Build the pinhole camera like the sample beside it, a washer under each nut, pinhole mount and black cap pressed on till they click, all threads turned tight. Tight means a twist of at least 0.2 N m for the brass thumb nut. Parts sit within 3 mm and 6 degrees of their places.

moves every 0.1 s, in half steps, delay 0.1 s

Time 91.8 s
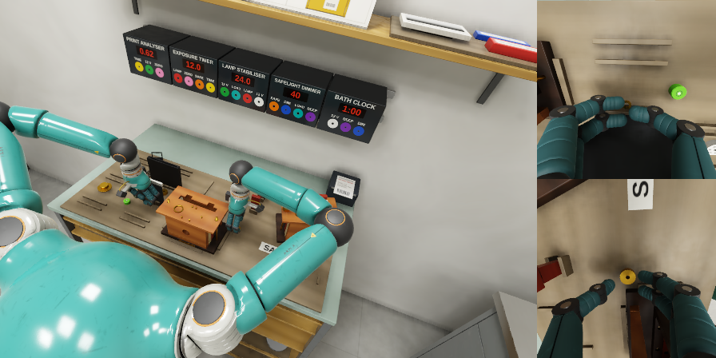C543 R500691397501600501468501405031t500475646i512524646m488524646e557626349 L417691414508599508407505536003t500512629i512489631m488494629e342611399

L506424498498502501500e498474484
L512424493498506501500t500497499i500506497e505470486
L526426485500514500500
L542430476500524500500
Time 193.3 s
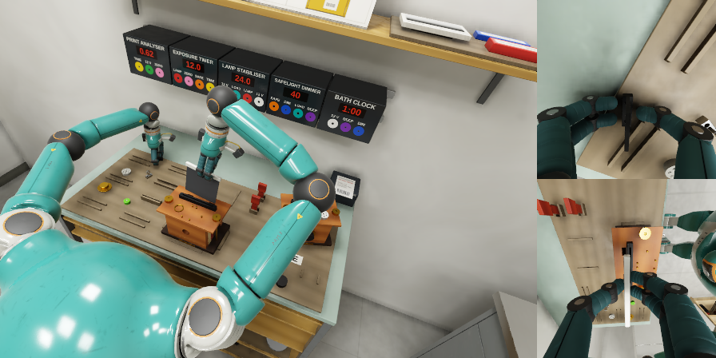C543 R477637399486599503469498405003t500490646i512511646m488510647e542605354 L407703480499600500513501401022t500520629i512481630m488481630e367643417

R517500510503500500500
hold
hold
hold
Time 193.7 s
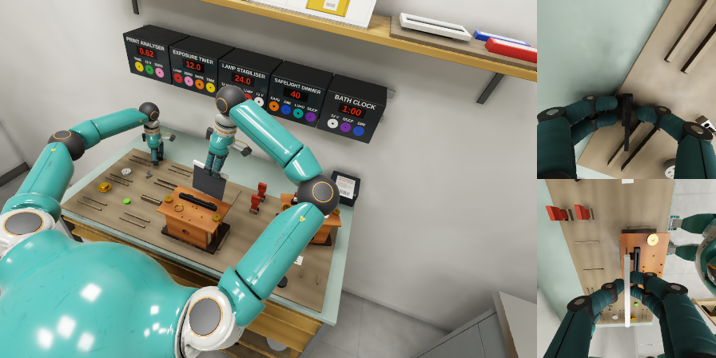C543 R481637401486599504469500405003t500490646i512511646m488510647e543605353 L407703480499600500513501401022t500520629i512481630m488481630e367643417

hold
R483500490500500497500
R466500481
R459498478500498497500
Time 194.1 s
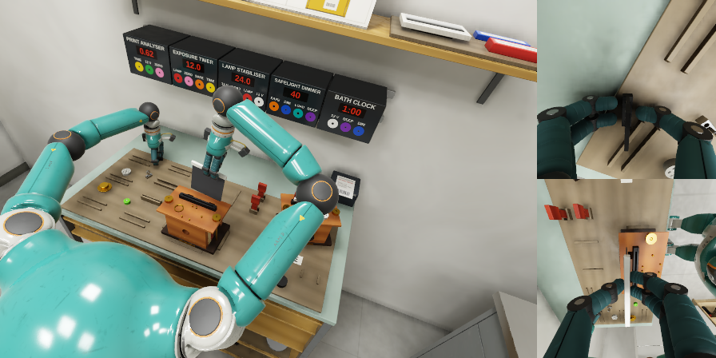C543 R478637400487599505469500405003t500490646i512511646m488510647e543605354 L407703480499600500513500401022t500520629i512481630m488481630e367643417

R466500481500498497500 Lm500500501
R479502488
R492504496
hold
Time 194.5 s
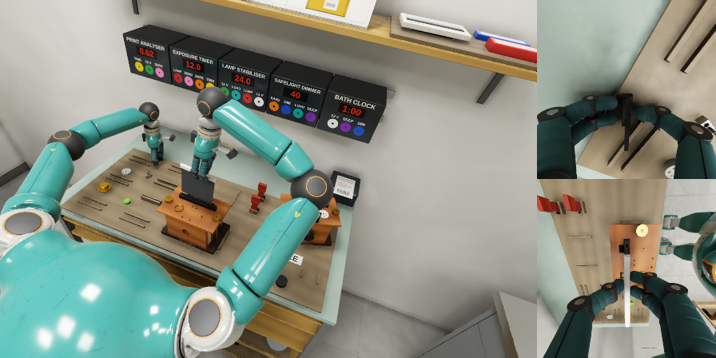C543 R472637396488599505470501405003t500490646i512511646m488510647e539603355 L407703480499600500513501401022t500520630i512481630m488481631e367643417

R500506500
R500508500
R501508502
R501504502
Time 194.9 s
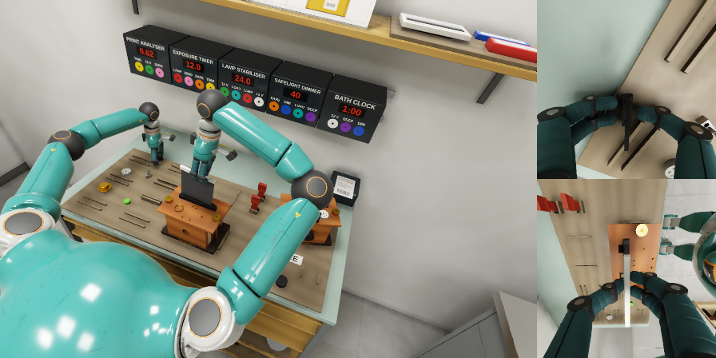C543 R472638396488599505470501405003t500490646i512511646m488510647e540604355 L407703480499600500513501401022t500520630i512481630m488481631e367643417

hold
Lt500501500
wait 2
R506502498
R509502496
R503504498498500494500
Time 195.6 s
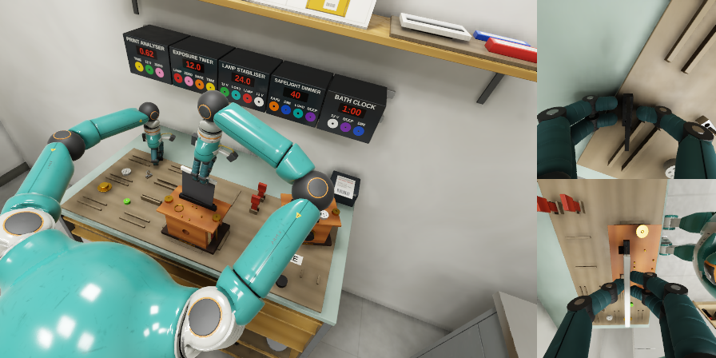C543 R473639396488599505470501405003t500490646i512511646m488510647e540604355 L406703480499600501513501401022t500520629i512481630m488481631e367643417

R494504502496500491500 Lm500499501
R486506505495500486500e468486514 Lt500500501
R485506506495500486500e465484513
R488508504
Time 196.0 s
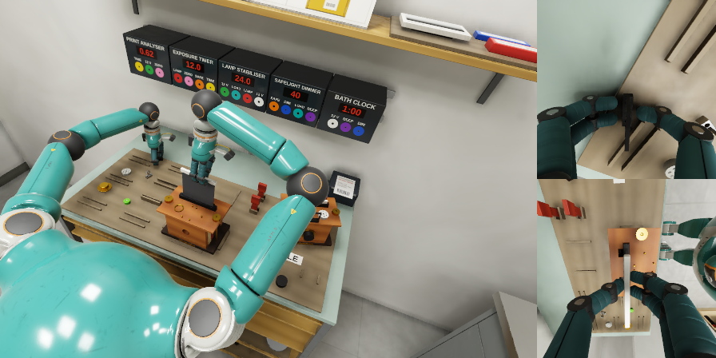C543 R472640396496600502470500405003t500490646i512511646m488510647e537603357 L407703480499600501513501401022t500520629i512481630m488481631e367643417

R492510503 Lm500499500
R498510501
hold
hold
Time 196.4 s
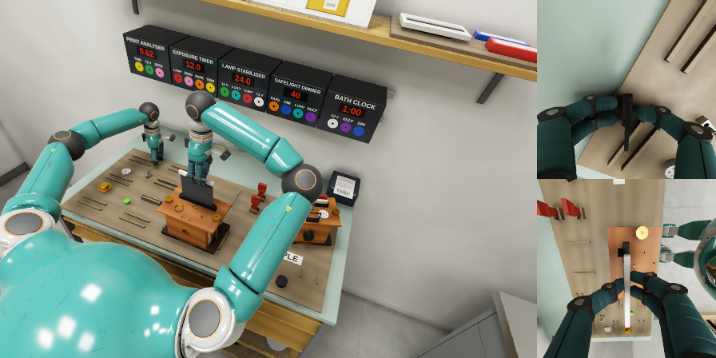C543 R471642397498600501470500405003t500490646i512511646m488510647e534603358 L407703480499600500513500401022t500520630i512481630m488481630e367643417

hold
R500520500
R500542500
R501556502
R500558503
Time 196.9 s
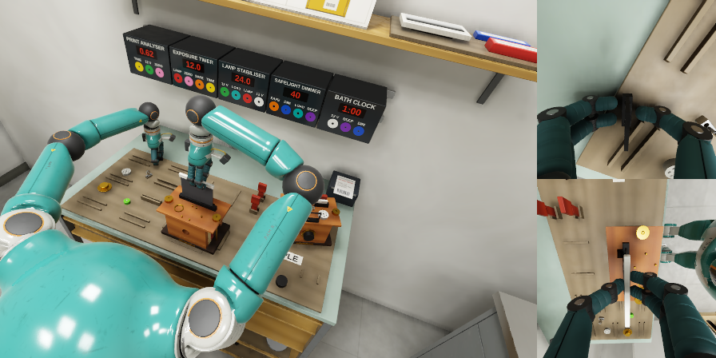C543 R471646397498600501470500405003t500490646i512511646m488510647e535605359 L407703480500600500513500401022t500520630i512481630m488481630e367643417

R500560500e509520506
R500558500
R500552500
R500542500 Lm500501500
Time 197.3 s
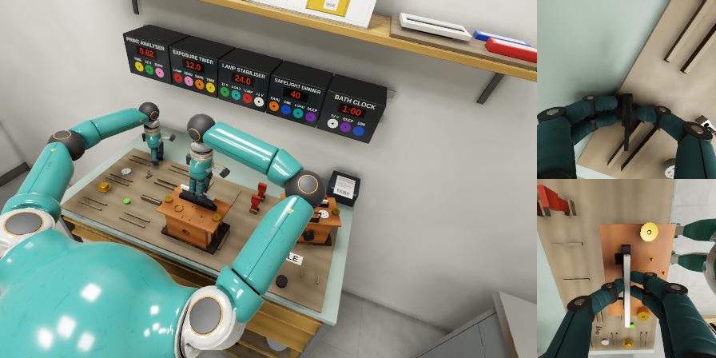C543 R471659397498600501470500405003t500490646i512511646m488510647e538610360 L407703480500600500513500401022t500520630i512481630m488481630e367643417

R500522500t500510495m500492497 Lt500501500
hold
R500500500
Lt500501501
